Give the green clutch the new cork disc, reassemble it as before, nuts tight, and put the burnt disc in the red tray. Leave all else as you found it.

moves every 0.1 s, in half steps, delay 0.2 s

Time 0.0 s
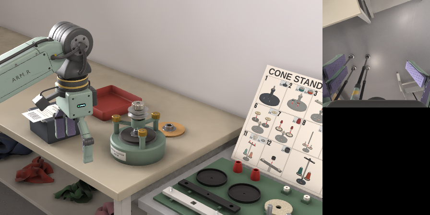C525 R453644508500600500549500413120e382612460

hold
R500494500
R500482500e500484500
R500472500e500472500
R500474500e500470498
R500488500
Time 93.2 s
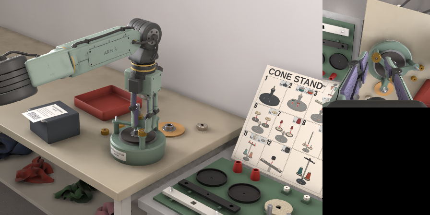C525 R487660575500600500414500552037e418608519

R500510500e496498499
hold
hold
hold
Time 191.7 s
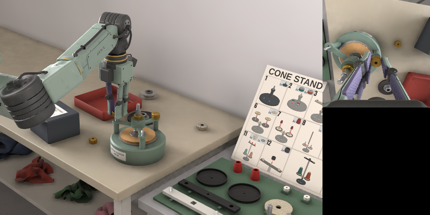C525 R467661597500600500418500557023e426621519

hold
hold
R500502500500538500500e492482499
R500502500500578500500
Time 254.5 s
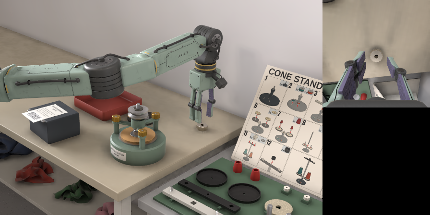C525 R533679631500600500578500563048e462628576

R500530500
R500522500502500500478
R500512500
hold
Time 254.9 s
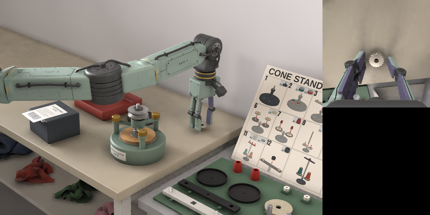C525 R533685631500600500578500563048e462632575

hold
hold
hold
hold
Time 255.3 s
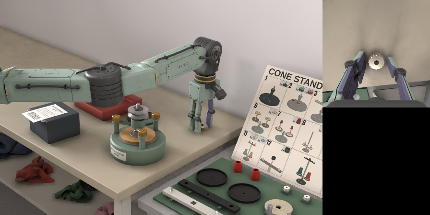C525 R533687631500600500578500563048e462633574

hold
hold
hold
hold
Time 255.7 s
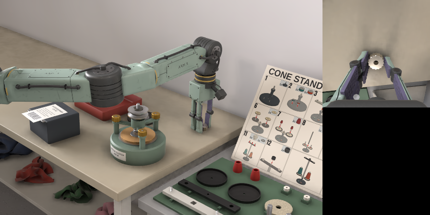C525 R533687631500600501578500563035e462633574

hold
R500498500
R500488500
R500472500500498500500
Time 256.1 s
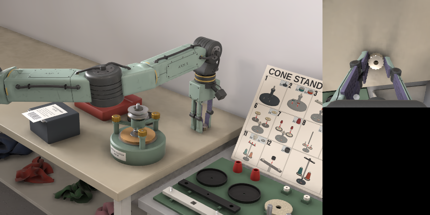C525 R533687631500600501578500563034e462633574

R500448500498492500500e497468508
R500426500498486500500e496456513
R500402500500478500500e496450519
R498382498500466500500e493442521
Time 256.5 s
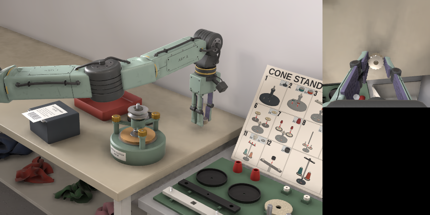C525 R533682631500600500576500565034e462630575

R491374495500452500500e491440521
R482382486500444500500e487442508
R460404467500438500500
R437430447500432500500
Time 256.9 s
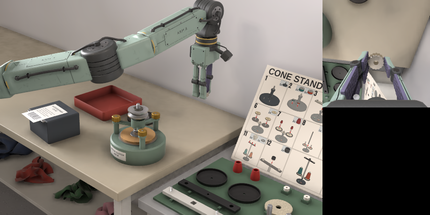C525 R532655630500600500554500584034e461618579

R417464432500432502500e468488391
R406486423498432502500e456496378
R401498420500432502500e442488378
R399502420501432504500e435494387
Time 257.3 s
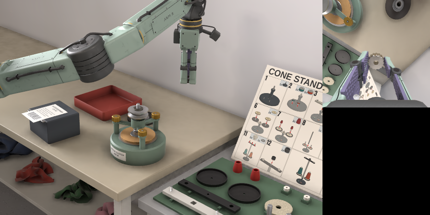C525 R517642618501600500507500600034e455611564

R397502418499434504500e434508395
R406502423501442504500e432506410
R417504432501450504500e428494422
R430508444500460502500e440502439
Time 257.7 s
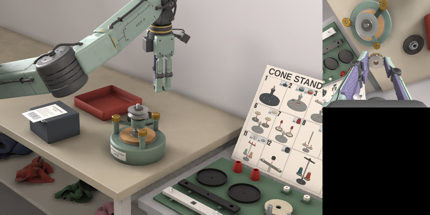C525 R496642602502600500459501591034e442611539

R458518469498474502500e467514464
R480526486500486502500e488518481
R493520495500494502500
hold
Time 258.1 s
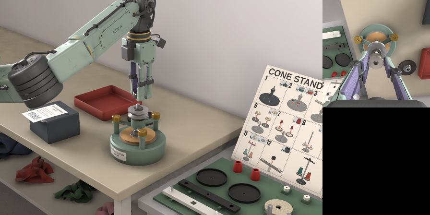C525 R484644592501600500438501579034e429611526

R500500500
hold
hold
hold
